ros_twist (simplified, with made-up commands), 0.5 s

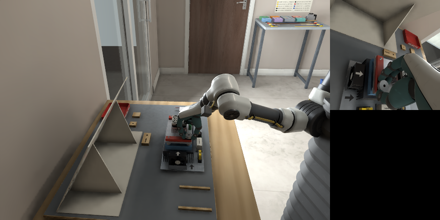R 505 -251 952, -1 0 -100, 77 -64 -1, 16, tips 15 31 124, 24 62 125, 6 62 125, -10 40 64, -21 39 58. Base. Camera 703 397 1466, -15 -84 -52, -98 19 -2

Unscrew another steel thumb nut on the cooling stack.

twist: {linear: {x: -0.002, y: -0.001, z: 0.000}, angular: {x: 0.01, y: 0.00, z: 2.00}}
gripper: {position: 0.001}
thumb: {thumb_x: 0.000, thumb_y: 0.002, thumb_z: -0.001}
index: {index_x: 0.000, index_y: -0.002, index_z: -0.001}
middle: {middle_x: 0.000, middle_y: -0.002, middle_z: -0.001}
ring: {ring_x: 0.000, ring_y: 0.000, ring_z: -0.009}
little: {little_x: 0.001, little_y: 0.002, little_z: -0.005}
cmd_vel: {linear: {x: 0.000, y: 0.000}, angular: {z: 0.000}}
